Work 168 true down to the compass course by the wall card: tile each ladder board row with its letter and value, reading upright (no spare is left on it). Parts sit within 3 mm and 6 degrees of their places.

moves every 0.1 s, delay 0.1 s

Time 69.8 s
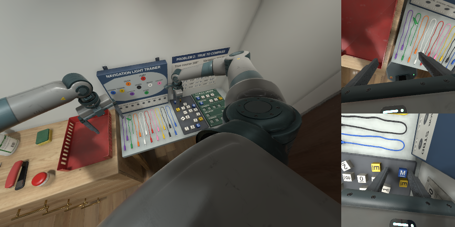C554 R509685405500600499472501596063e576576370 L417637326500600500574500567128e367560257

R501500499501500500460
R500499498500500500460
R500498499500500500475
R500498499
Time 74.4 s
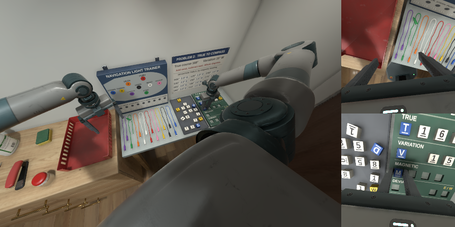C554 R567684390500600500595500531033e614558349 L416637326500600500574500567128e366560257

R491480491500501500500
R480484481500503500500
R466489469500505500500
R461495465500506500500
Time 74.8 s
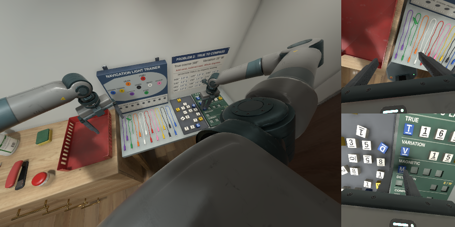C554 R561678385500600500596500529033e615556348 L416637326500600500574500567128e366560258

R465499469500505500500
R478500479500504500500
hold
R496500495
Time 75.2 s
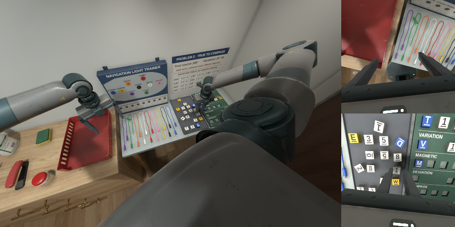C554 R552678377500600500597500524033e614558350 L417637326500600500574500567128e366560258

hold
hold
hold
R500506498
R500514498
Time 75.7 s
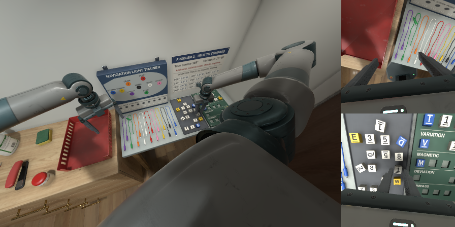C554 R552679377500600500597500524033e613558350 L416637326500600500574500567128e366560258

R500518498
R500517499
R500511499
R500506498
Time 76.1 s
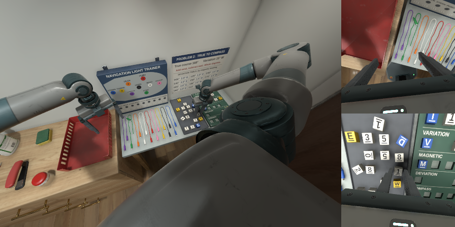C554 R552684377500600500597500524033e611561352 L416637326500600500574500567128e366560258

hold
hold
hold
R500499499500500500467
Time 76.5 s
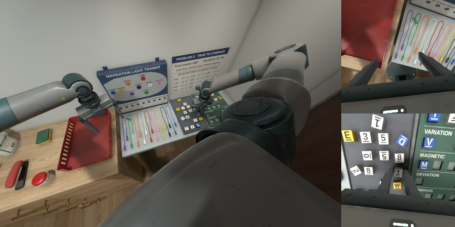C554 R552686377500600500597500524033e611561352 L416637326500600500574500567128e366560258

hold
hold
hold
R500497499
R500489499
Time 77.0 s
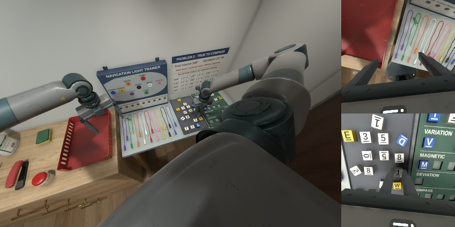C554 R552686377500600500597500524025e611561352 L416637326500600500574500567128e366560258

R501480499
R506475502501499500500
R514475507500498500500
R530481518500497500500
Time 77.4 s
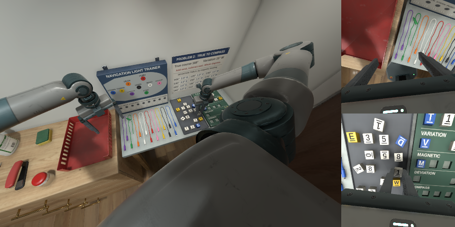C554 R554679378500600500597500525025e614558349 L417637326500600500574500567128e366560258

R544488527500497500500
R554495533500496500500
R555499534501496500500
R545502528501497500500
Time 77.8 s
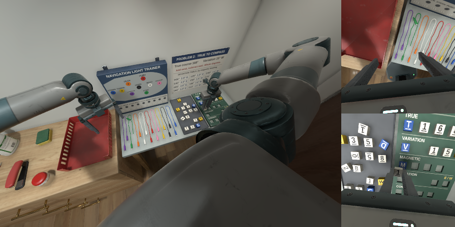C554 R569677388499600500596501529025e618553345 L416637326500600500574500567128e366560258

R532505520501498500500
R517508510
R508509504501499499500
R502507500
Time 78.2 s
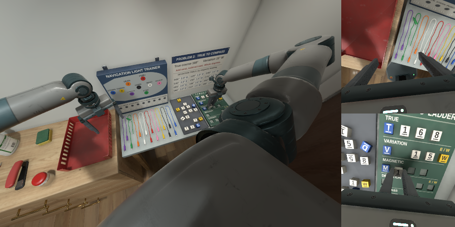C554 R577679394499600500595501531025e618553345 L416637326500600500574500567128e366560258

hold
hold
hold
R500501498
R500504497
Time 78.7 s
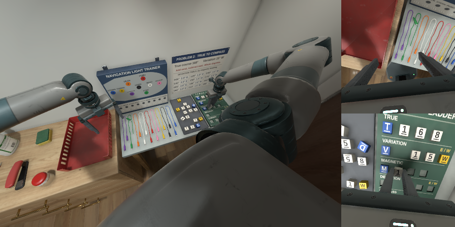C554 R578680394500600501595500531025e617553346 L416637326500600500574500567128e366560258

R500506497
R500507498
R500508499
R500508499
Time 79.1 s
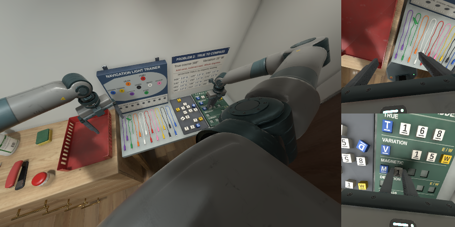C554 R578683393500600501595500531025e617555347 L416637326500600500574500567128e366560258

hold
hold
hold
R500499498500500500510
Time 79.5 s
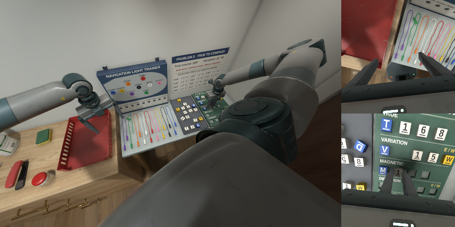C554 R578685393500600501595500531025e616555347 L416637326500600500574500567128e366560258

R500500498500500500507
hold
R499499499
R499497499
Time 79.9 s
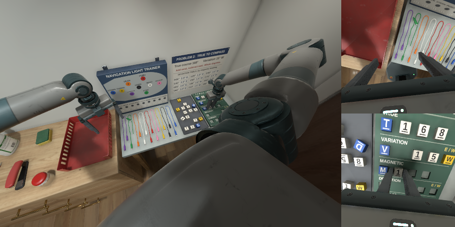C554 R578685393500600501595500531032e616556347 L416637326500600500574500567128e366560258

R499490499
R499483499
R493480498500499500500
R485482495
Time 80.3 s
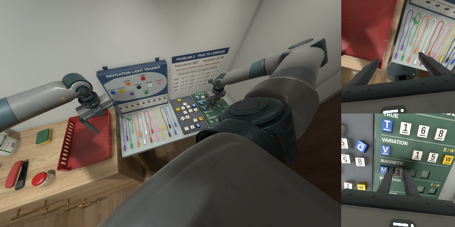C554 R577682393500600501595500531032e617554346 L416637326500600500574500567128e366560257

R467487492499496500500
R451492490499495500500
R438496488500493500500
R437498487500493500500
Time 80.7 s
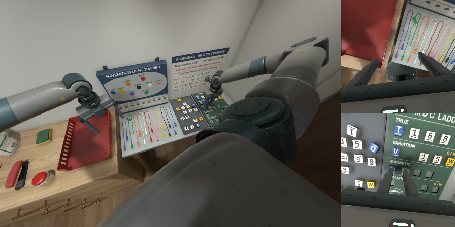C554 R566678391500600500594500535032e614556349 L416637326500600500574500567128e366560258

R449500489
R464501491500496500500
R481501495
hold
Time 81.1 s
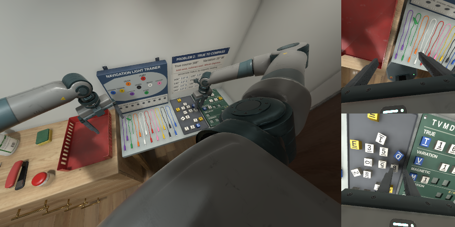C554 R550678388500600500591500540032e610561353 L417637326500600500574500567128e366560258

R497499498
hold
hold
hold
R500506499
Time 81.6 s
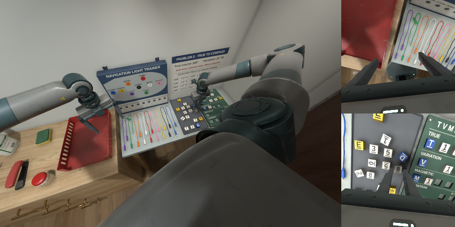C554 R548679388500600500591500541032e609562353 L416637326500600500574500567128e366560258

R500513500
R500518500
R500517499
R500512498
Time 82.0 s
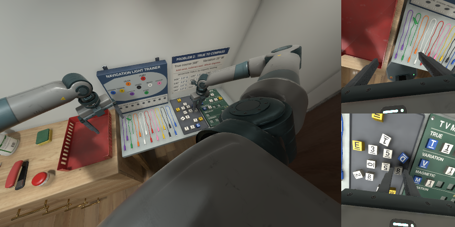C554 R549683388500600500591500541032e607564354 L416637326500600500574500567128e366560258

hold
R500501499
hold
R500499499500500501468
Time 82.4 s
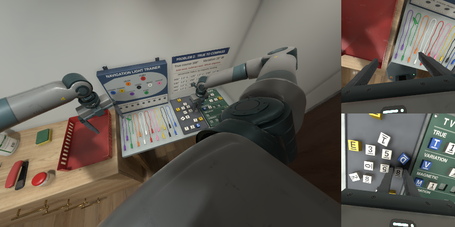C554 R548686388500600500591500541032e607565355 L417637326500600500574500567128e366560258

hold
hold
hold
R500497499
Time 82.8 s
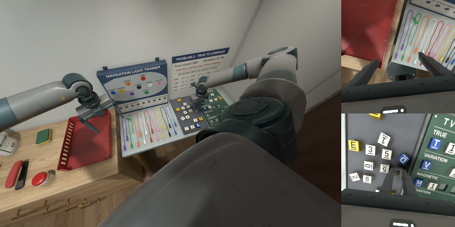C554 R548686388499600500591501541025e607565354 L416637326500600500574500567128e366560258

R500489499
R501480499
R507475500500501500500
R516475502500502500500
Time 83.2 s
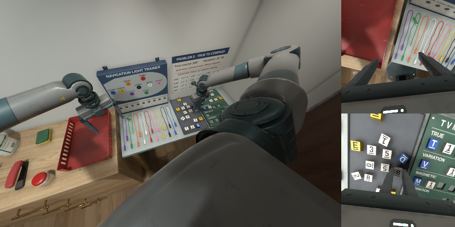C554 R549681388499600500591501541025e609562353 L417637326500600500574500567128e366560257

R533481506500503500500
R548488509500504500500
R561494512500504500500
R566497513500505500500
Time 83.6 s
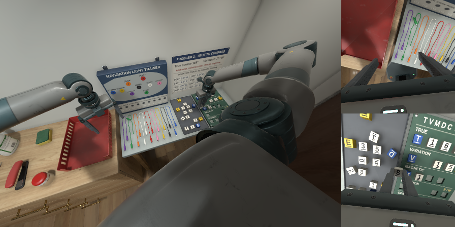C554 R563676391499600499593501537025e615556348 L417637326500600500574500567128e366560258

R567499514501505499500
R564500513501505499500
R551503510501504499500
R536506507
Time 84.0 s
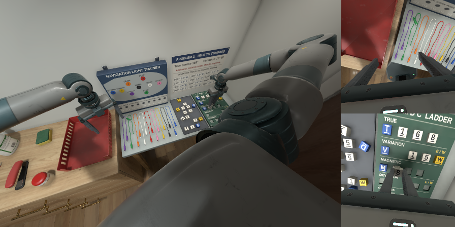C554 R584677396499600500595501532025e619550344 L416637326500600500574500567128e366560258

R519509503
R508510501
R502507499
hold
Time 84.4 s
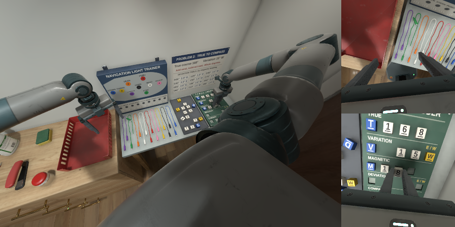C554 R588680397500600500595500531025e618552345 L416637326500600500574500567128e366560257

hold
hold
R500501499
R500503499500501500500
R500506499
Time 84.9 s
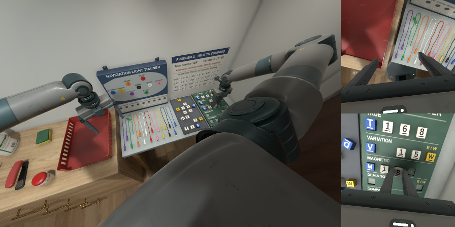C554 R588681397500600500595500531025e618552345 L416637326500600500574500567128e366560258

R500507499
R500508499
R500508498
hold
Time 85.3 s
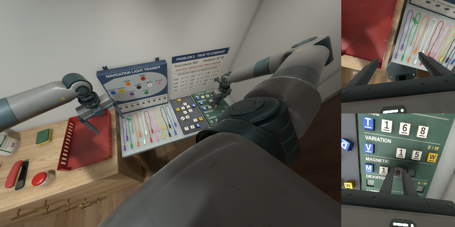C554 R589684397500600500595500530025e617554346 L416637326500600500574500567128e366560258

hold
R500500499
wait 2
R500500499500500500510
R500500499500500500508
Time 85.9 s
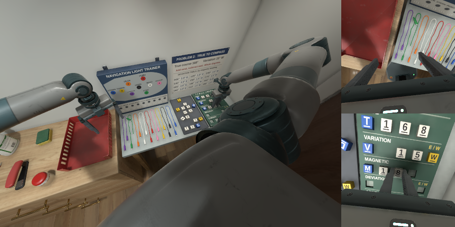C554 R589685397500600500595500530027e617554346 L416637326500600500574500567128e366560258

hold
hold
R500494498
R500486498
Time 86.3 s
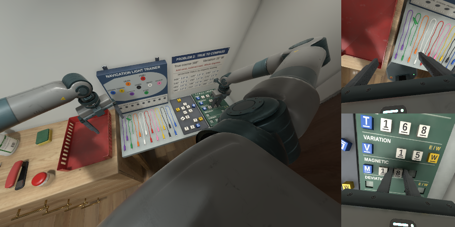C554 R588685397500600500595500530033e617554346 L416637326500600500574500567128e366560257

R496481499
R489480498
R474484496500499500500
R458489495500498500500
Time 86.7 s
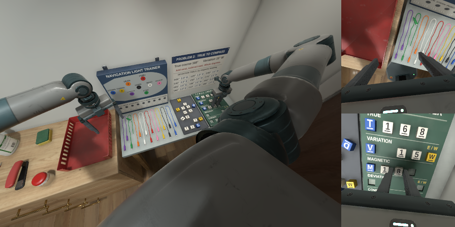C554 R587680397500600500595500530033e618552345 L416637326500600500574500567128e366560258

R442493495500497500500
R434497494500497500500
R430498494500497500500
R429498493500497500500
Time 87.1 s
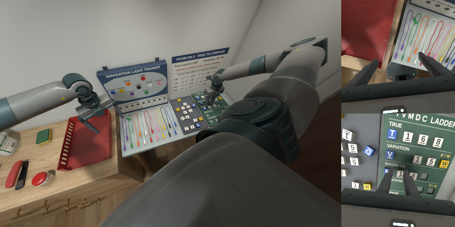C554 R568678395500600500594500533033e614557349 L416637326500600500574500567128e366560258

R429498493500497500500e472524523
R429498493500497500500
R430498494500497501500
R432499494500497500500
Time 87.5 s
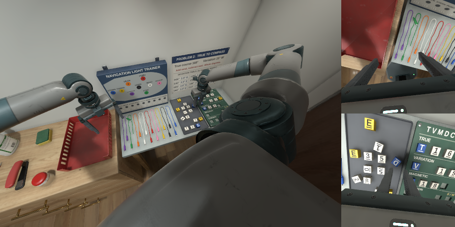C554 R544678394500600500593500536033e604565357 L416637326500600500574500567128e366560258

R441500494
R454501495501498500500
R472501496
hold
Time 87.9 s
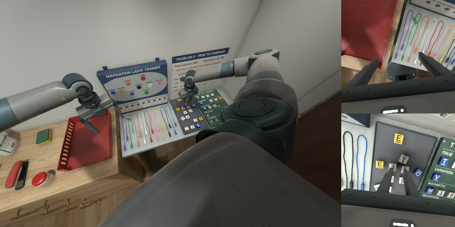C554 R526678392500600500592500539033e595571362 L417637326500600500574500567128e367560257

hold
hold
hold
hold
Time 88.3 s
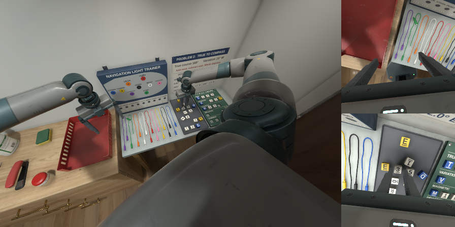C554 R524678392500600500592500539033e594572362 L417637326500600500574500567128e366560258

R500507498
R500515498500499500500
R500519498
R500517499
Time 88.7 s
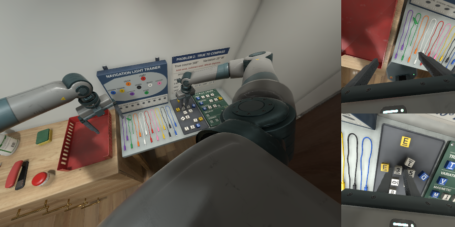C554 R524682392500600500592500540033e593574363 L417637326500600500574500567128e366560258

R499511499
hold
R500501498
hold
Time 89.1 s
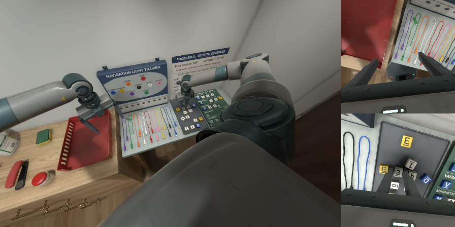C554 R523686392500600500592500540033e592575363 L417637326500600500574500567128e366560257

R500499498500500500467
R500499499
hold
hold
R500497499
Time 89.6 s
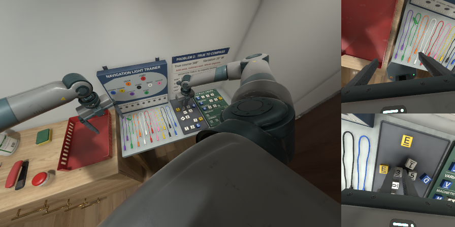C554 R524686392500600500592500540025e592575363 L417637326500600500574500567128e366560258

R500489499
R501480499
R507475499
R516476500
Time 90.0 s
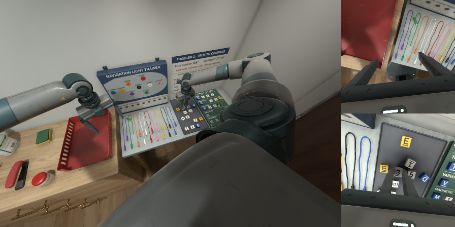C554 R524681392500600500592500540025e594573362 L417637326500600500574500567128e366560257

R533481503500501500500
R550487505500502500500
R563493506500503500500
R568497506500503500500
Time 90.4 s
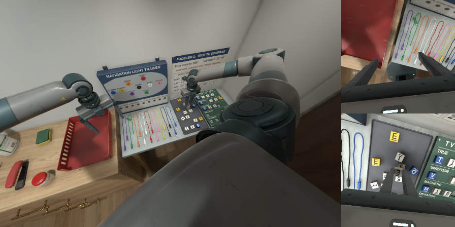C554 R538676394500600500592500539025e603566357 L417637326500600500574500567128e366560258

R570499506500503500500
R569499506
R570498507500503500500
R569498507
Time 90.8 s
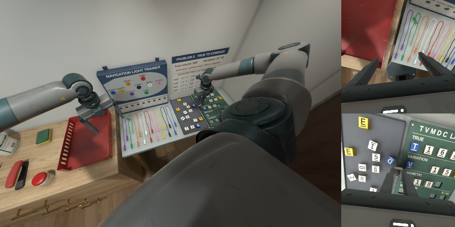C554 R561676396499600500593501536025e613558350 L416637326500600500574500567128e366560258

R570498507500503500500
R570499506
R569500506501503499500
R565501506
